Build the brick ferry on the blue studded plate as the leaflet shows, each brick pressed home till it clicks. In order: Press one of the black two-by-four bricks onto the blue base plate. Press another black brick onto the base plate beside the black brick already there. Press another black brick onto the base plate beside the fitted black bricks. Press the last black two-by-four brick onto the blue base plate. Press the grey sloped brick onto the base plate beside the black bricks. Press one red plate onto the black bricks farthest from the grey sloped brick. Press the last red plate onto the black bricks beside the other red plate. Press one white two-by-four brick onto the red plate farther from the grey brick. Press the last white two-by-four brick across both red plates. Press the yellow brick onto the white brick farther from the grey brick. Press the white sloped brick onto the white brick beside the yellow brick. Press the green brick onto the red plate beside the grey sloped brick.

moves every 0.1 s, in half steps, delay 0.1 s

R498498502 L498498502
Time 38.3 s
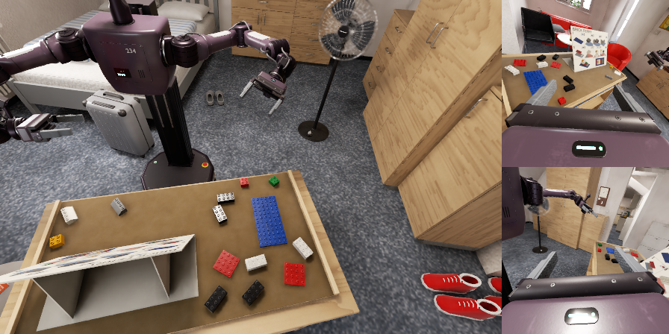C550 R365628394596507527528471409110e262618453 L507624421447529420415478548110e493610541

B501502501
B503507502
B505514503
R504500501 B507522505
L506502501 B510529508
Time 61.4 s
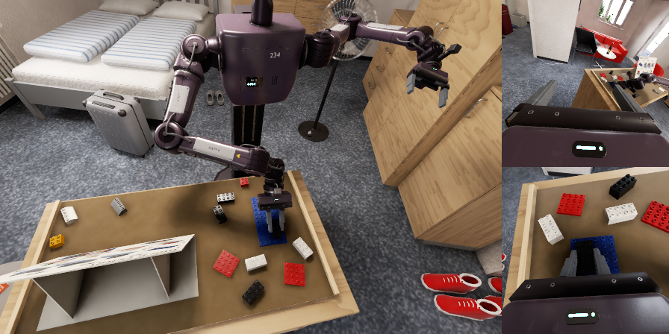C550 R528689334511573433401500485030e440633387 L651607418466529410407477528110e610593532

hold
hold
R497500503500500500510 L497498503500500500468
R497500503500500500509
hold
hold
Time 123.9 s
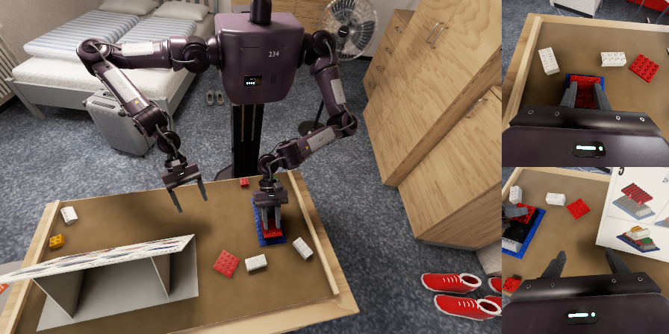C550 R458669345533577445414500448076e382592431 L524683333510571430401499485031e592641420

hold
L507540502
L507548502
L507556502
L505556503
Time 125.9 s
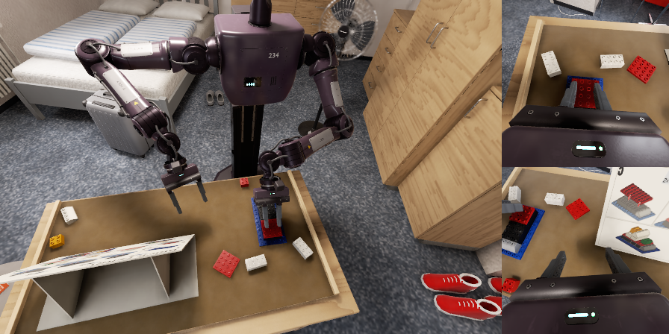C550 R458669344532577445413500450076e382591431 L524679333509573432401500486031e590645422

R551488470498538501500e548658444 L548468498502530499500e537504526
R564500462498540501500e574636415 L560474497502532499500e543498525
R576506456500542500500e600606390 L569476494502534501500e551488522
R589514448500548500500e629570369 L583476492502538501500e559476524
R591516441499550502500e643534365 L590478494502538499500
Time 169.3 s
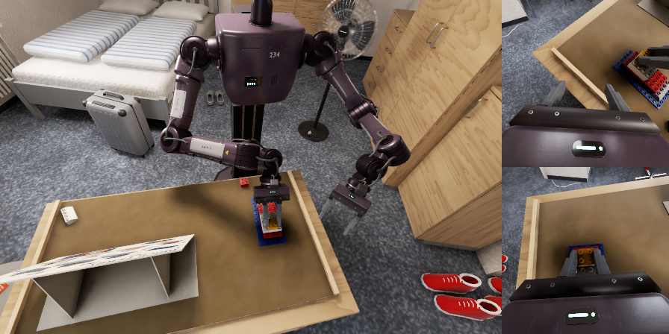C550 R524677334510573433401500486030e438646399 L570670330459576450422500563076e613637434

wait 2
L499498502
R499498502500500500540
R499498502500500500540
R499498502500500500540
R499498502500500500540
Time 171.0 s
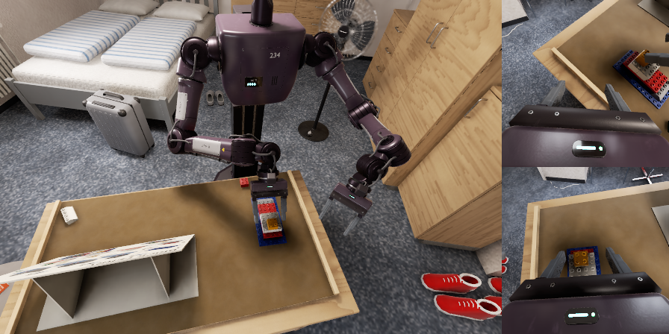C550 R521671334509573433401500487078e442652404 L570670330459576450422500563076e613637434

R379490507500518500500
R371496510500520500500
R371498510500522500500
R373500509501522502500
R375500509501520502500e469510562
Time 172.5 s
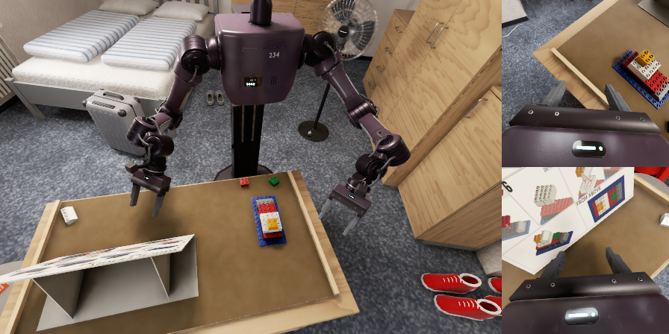C550 R415671341472575440410501543078e418659448 L570669330460576450422500563076e613637434

R376504512501520502500e460474520
R376506512500520500500e463474515
R378506512500520500500e466474510
R377506514500520500500e466474506
R379506514501520502500e467474502
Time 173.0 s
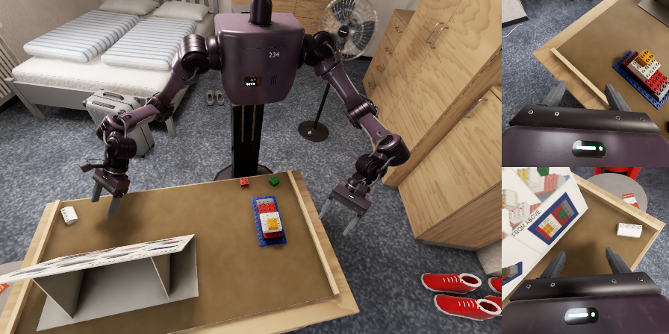C550 R381673343461575447419500559078e409653453 L570669330460576450422500563076e613637434

R381508513501520502500e470474497
R395510511500520500500
R411510510500518500500
R436510509500514500500
R459510508501510502500
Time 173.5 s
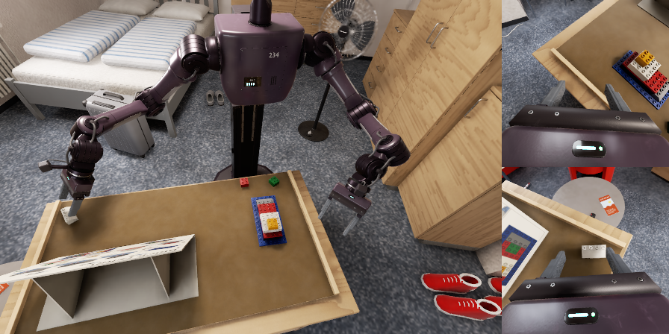C550 R351676346453576455431500573078e401646452 L570669330460576450422500563076e613637434

R481510506
R497506503
hold
hold
R502500501
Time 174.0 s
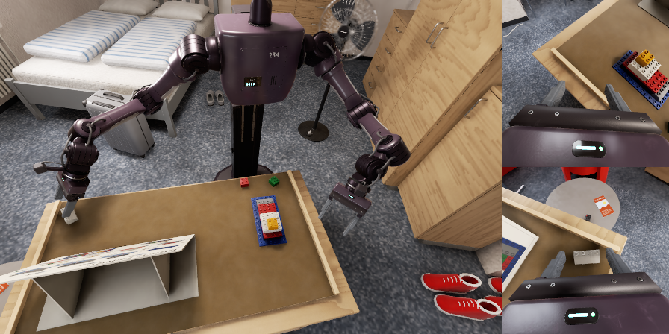C550 R347679347451576457434500575078e399644452 L570669330460576450422500563076e613637434

hold
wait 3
R503496503
R506496505
hold
hold
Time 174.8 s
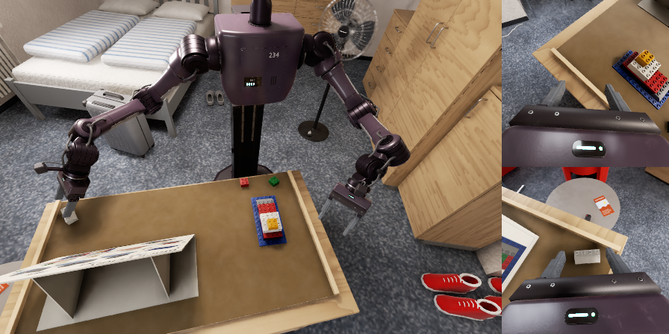C550 R347679347451575457434500575078e399644453 L570669330460576450422500563076e613637434

hold
R496516499
R491534497
R493540498
R496536499e502502499
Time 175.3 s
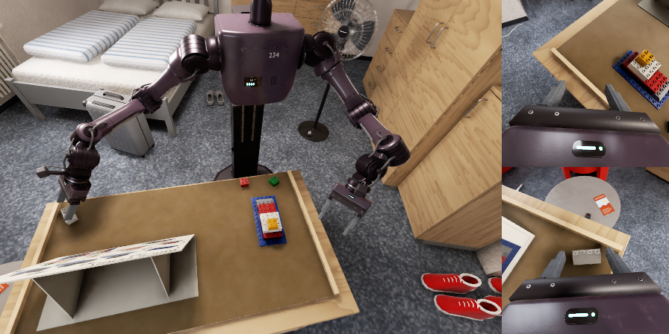C550 R346684346451576457434499575078e399644453 L570669330460576450422500563076e613637434

R498526501e504504499
R502516501
R503508503
hold
hold
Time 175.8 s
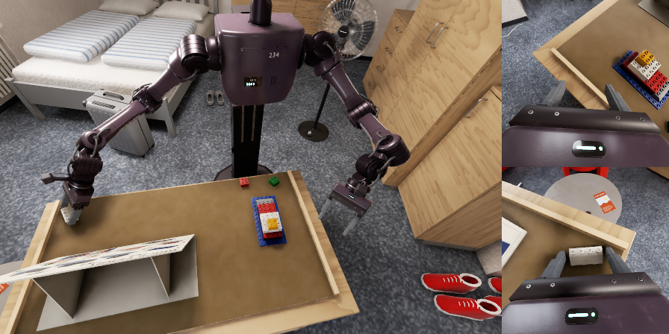C550 R346690346451575457434500575078e399644454 L570669330460576450422500563076e613637434

hold
R501496502498500501460
R501496502498500501460
R501498504500500500460
R503498503500500500460
R502498501500500500490
R501498502500500500490
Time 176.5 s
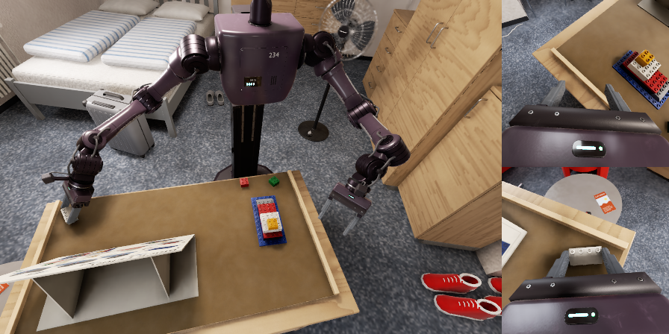C550 R346690346451575456434500575062e399644454 L570669330460576450422500563076e613637434

R501486502500500500490
R501462502
R520452502500498500500
R554458500499492498500
R585468499500488500500
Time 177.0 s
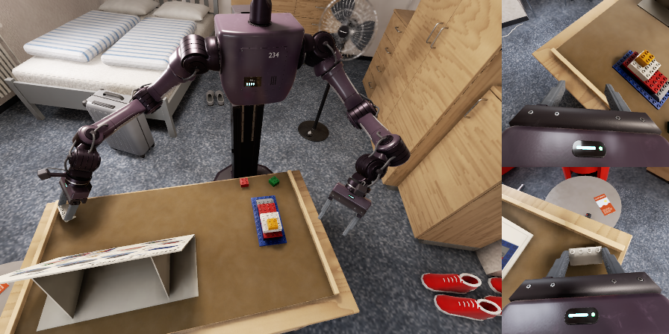C550 R346685346451575456434500575062e399644454 L570669330460576450422500563076e613637434

R608472499500484500500e526524509
R621478499500480500500e531528505
R625482498500480500500e530528501
R627484497500480500500e530526495
R627484497499480498500
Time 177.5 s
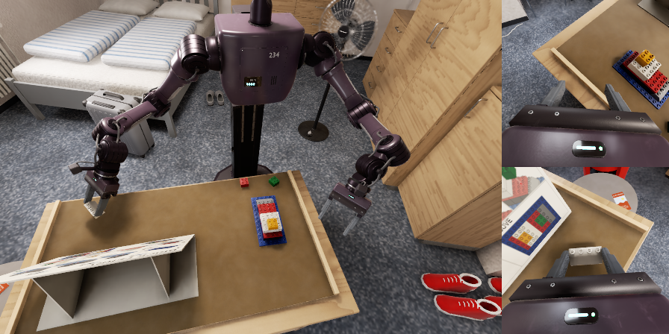C550 R377677345458575449422500563062e406651457 L570670330460576450422500563076e613637434

R627486497499480498500
R627488497500480500500
R627488497502478499500e544532472
R627488499501478498500e553536469
R625488500499480498500e552530472
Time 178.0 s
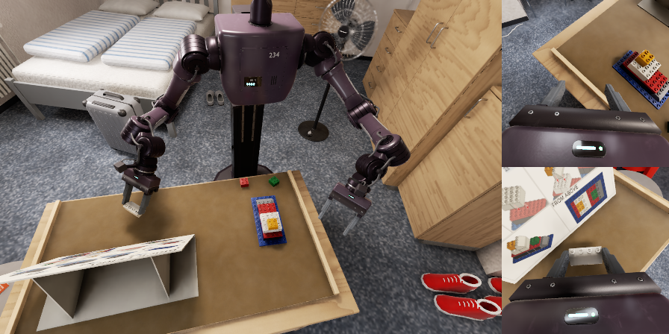C550 R411674344469575442412500547062e416658453 L570669330460576450422500563076e613637434

R625490498500480500500e548524471
R625490498500480500500
R625488500500480500500
R625490500500480500500
R625490500499480498500
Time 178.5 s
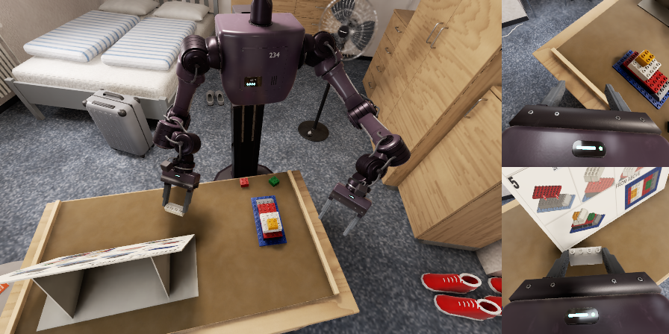C550 R447671343481575437404500529062e428664446 L570669330460576450422500563076e613637434

R623492500499480498500
R623492500500480500500
R625492500500480500500
R625492500499480498500
R623494500499480498500
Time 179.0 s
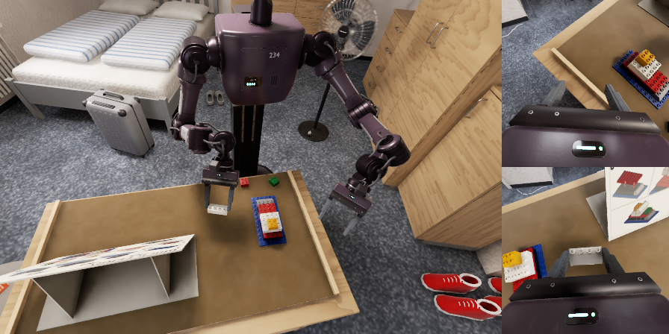C550 R482669343493575435401499510062e436665433 L570669330460576450422500563076e613637434

R623494500501478498500
R617496500501478498500
R603498502500480500500
R580502503500484500500
R555506502499488498500
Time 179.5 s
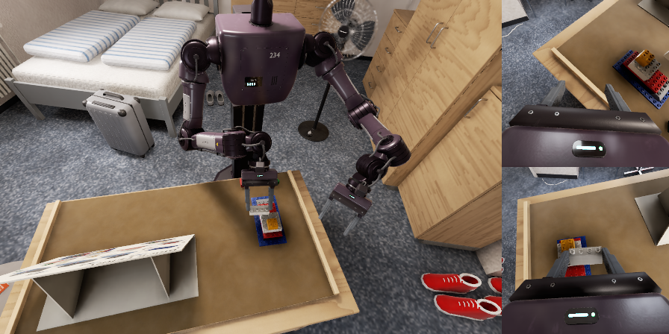C550 R515668342505575435400499491062e447661417 L570670330460576450422500563076e613637434

R530508501
R509508502
R501506502501498498500
hold
hold
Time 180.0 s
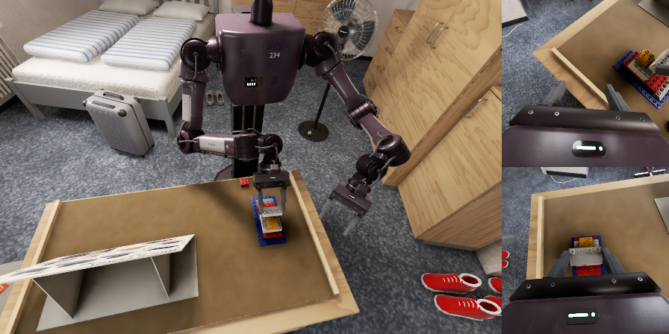C550 R523670342510575435401500486062e448658411 L570669330459576450422500563076e613637434

hold
hold
R496498501
R494498502
hold
R496498501
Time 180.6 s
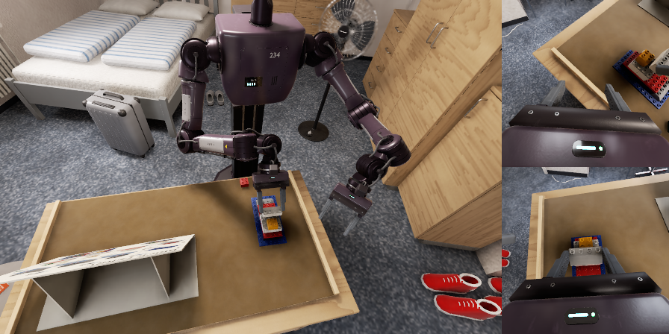C550 R523670342510576435401500485062e447658411 L570670330459576450422500563076e613637434

hold
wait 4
R499512502
R497524503
R497522503
R498516501500498500500
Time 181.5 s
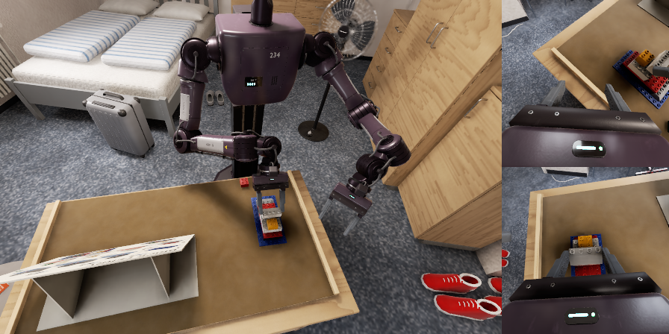C550 R523673342510575435401500485062e444656409 L570669330459576450422500563076e613637434

R499510498
R499506498
R498504501
R499506502
R499510502
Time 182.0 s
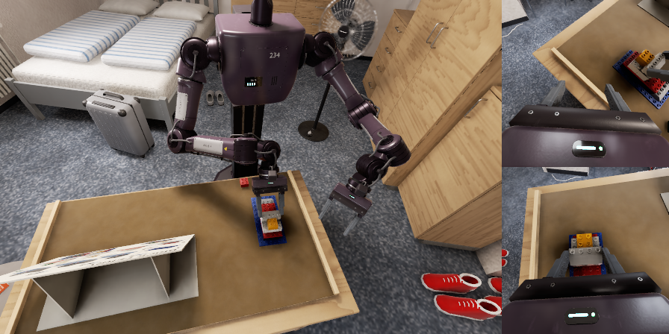C550 R523676342510575435401500485062e441654406 L570669330459576450422500563076e613637434

R499520502502500499500
R499530502504500501500
R499536502507500502500
R499534502
R499530502
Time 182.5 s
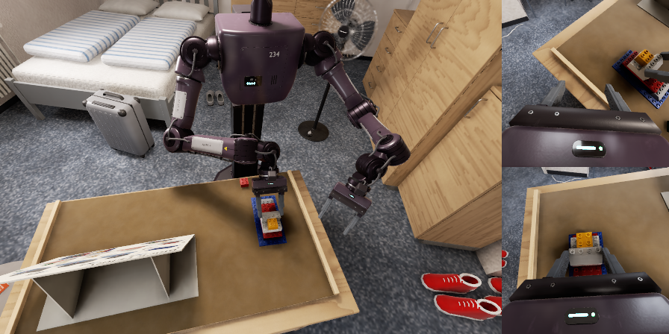C550 R523677342510575434401500485062e439651404 L570669330460576450422500563076e613637434

R499518502504500501500
R499504502
R499500502502500501500
hold
hold
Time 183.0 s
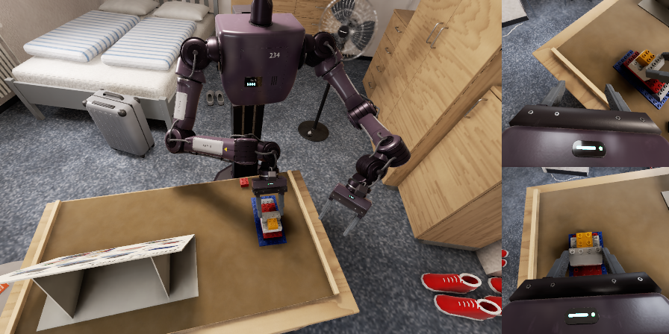C550 R523677342510575435401500485062e440653405 L570670329459576450422500563076e613637434

hold
R499500502500500500514
hold
hold
hold
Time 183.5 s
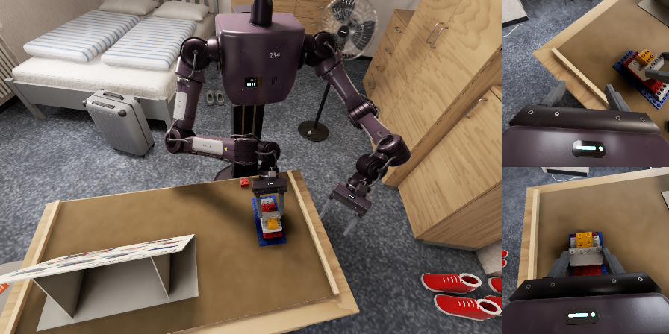C550 R523677342510575435401500485062e439652405 L570669330459576450422500563076e613637434

hold
hold
R499494502
R499474502
R500456506500498500500
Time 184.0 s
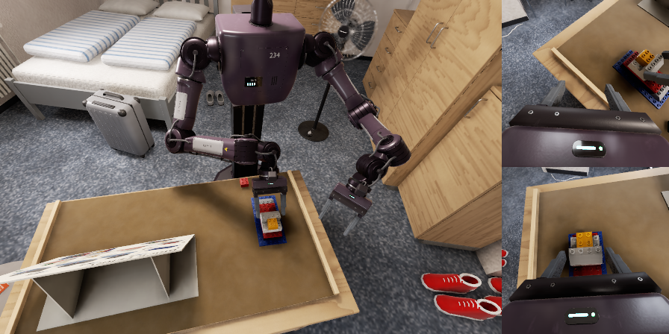C550 R523677342510575435401500485076e440653405 L570669330459576450422500563076e613637434

R504460534502488499500
R507470565502480501500
R509486591501472502500
R511502612502464501500
R511514620502462501500e472520573
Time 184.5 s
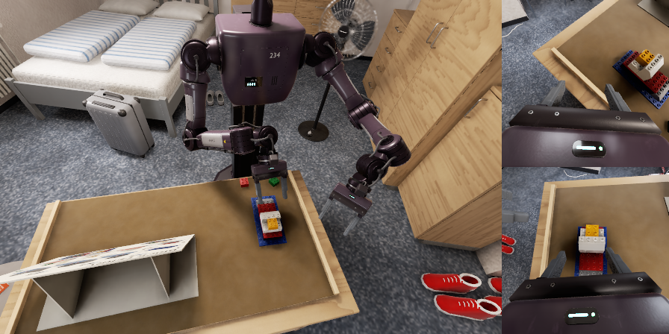C550 R524669352517576438403500474076e450663422 L570669330459576450422500563076e613637434

R514520617502462501500e452508550
R512526603502464501500e444496528
R510528587502466501500e438486502
R509528564502472501500e439476470
R506526540502482501500e446468447
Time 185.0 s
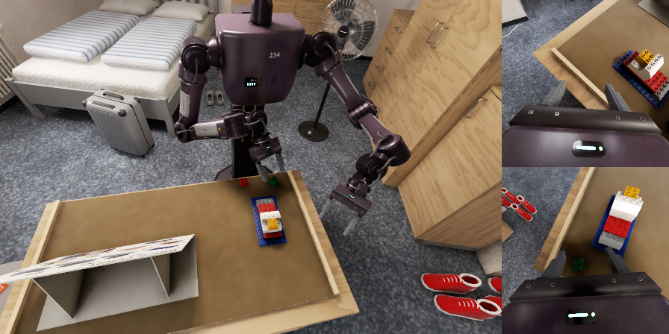C550 R528674384538578450420500440076e437665434 L570669330459576450422500563076e613637434

R500520521e462470451
R498514507502496499500
hold
hold
hold
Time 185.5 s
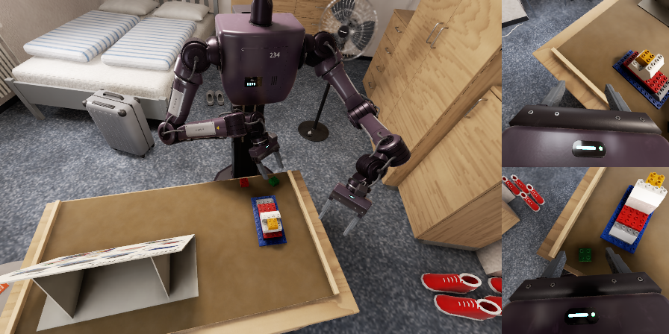C550 R529679389541579454426500433076e427659423 L570670330459576450422500563076e613637434

R499500502
R501502502500502500470
R508518498500506500500
R511534495500508500500
R508540491500508500500
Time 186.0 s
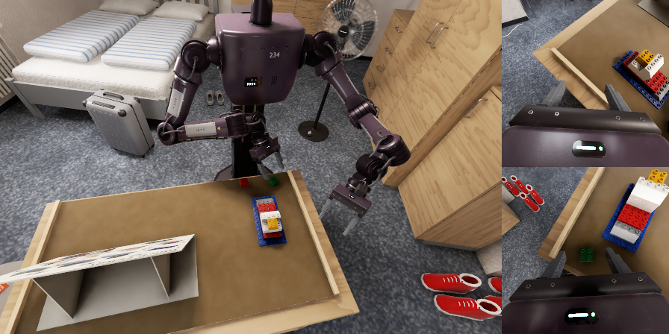C550 R530681389541579454425500434076e426656419 L570669330460576450422500563076e613637434

R503540495500506500500
R500530500
R498518501
R497510503
hold
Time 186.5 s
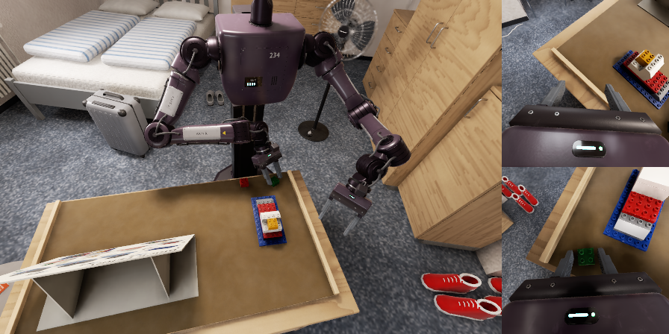C550 R531690388538579452422500438046e424644403 L570669330459576450422500563076e613637434

hold
hold
R499498502500500500460
R499498502500500500460
R501500502500500500460
hold
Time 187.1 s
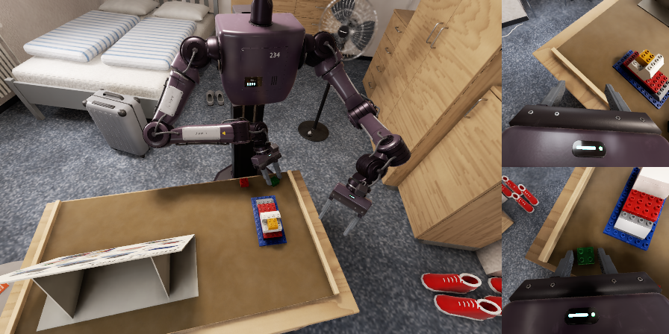C550 R531690388538579452422500438046e423643403 L570669330459576450422500563076e613637434

R498500501
R498498501499500498462
hold
hold
R499488504
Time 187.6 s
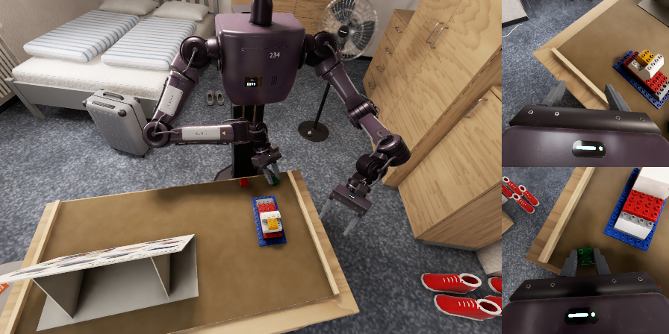C550 R531690388539579452422500438030e423643402 L570669330459576450422500563076e613637434

R501464504
R497450489500506500500
R486450460498518501500
R477456432499530502500
R468468401501542502500
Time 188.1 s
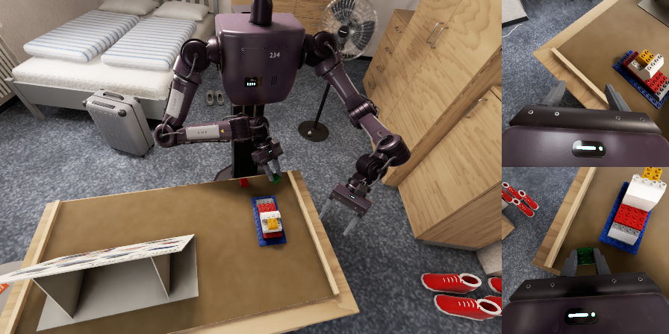C550 R530681384536578450419501442030e429657418 L570669330459576450422500563076e613637434

R463480392500546500500
R467488399498544501500
R473498418498538501500
R481506445498528501500
R487510471498518501500
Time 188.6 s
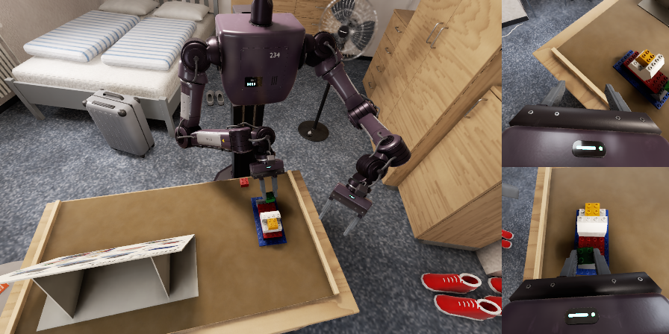C550 R522677358514579441403500477030e442663422 L570670329459576450422500563076e613637434

R495510489
R498506499
hold
R499500502
hold
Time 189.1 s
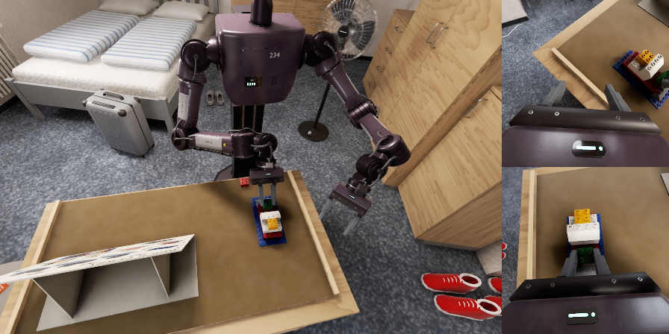C550 R521679354509579439401500485030e441660417 L570670330459576450422500563076e613637434

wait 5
R499504502
R499508502
R498508501500502500500
R498506501
R498504501
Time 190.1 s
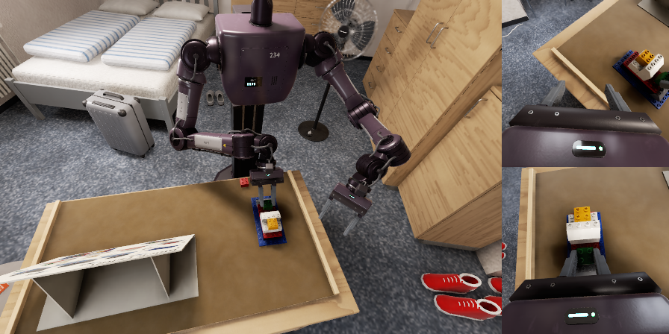C550 R521681354509579439401500486030e439659416 L570669330459576450422500563076e613637434

R499506502
R499510502
R499514502
R499520502
R499522502504500501500
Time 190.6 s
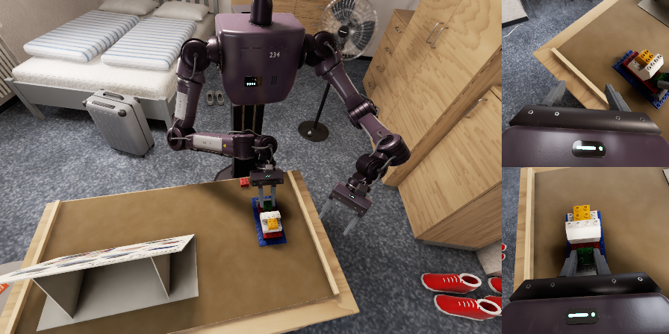C550 R521682354509578438401500486030e437657414 L570669330460576450422500563076e613637434

hold
hold
R499512502
R498504501500498500500
R498502501
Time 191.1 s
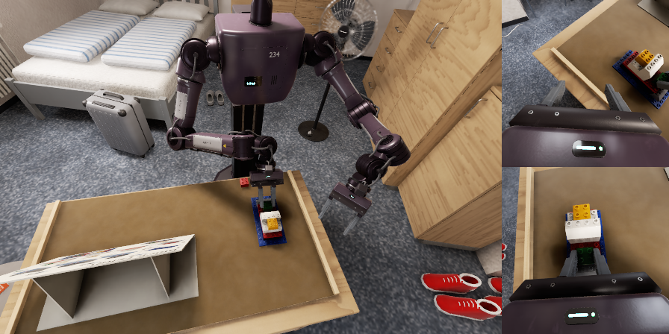C550 R521682354509579439401500486030e438658414 L570670330459576450422500563076e613637434

R498502501500500500500
hold
hold
R499498502
hold
hold
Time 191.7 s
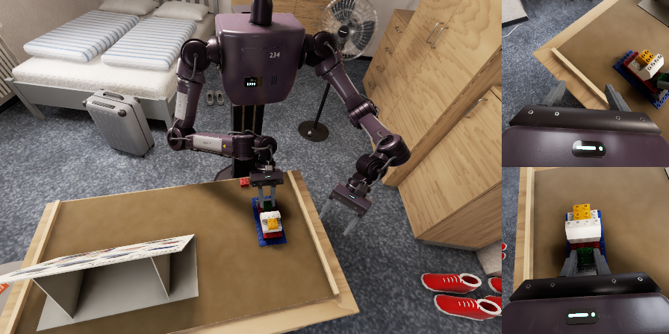C550 R521682354509579439401500485030e438658415 L570669330459576450422500563076e613637434

hold
R498498501500500500514
hold
hold
hold
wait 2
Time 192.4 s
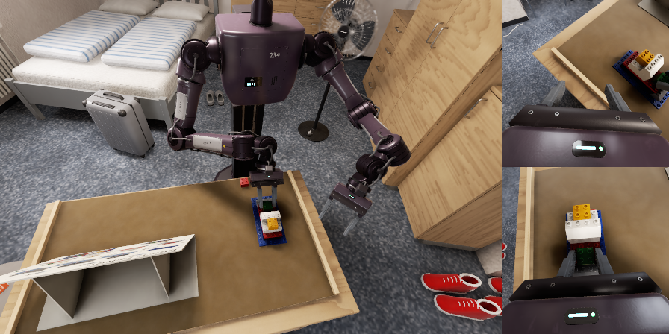C550 R521682354509579439401500486044e438658415 L570669330459576450422500563076e613637434

R499498502
R499482502
R499460502
R502448514496500501500
R506440527492500500500
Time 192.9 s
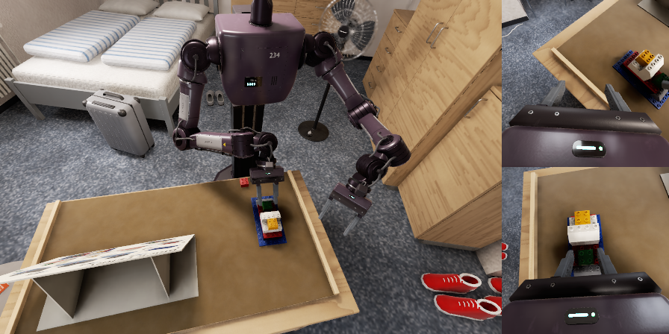C550 R521678354509579439401500486044e442661418 L570670330459576450422500563076e613637434

R506428546492500500500
R499416565494500500500
R490424576498502501500
R481444581502502501500
R478468572504500501500
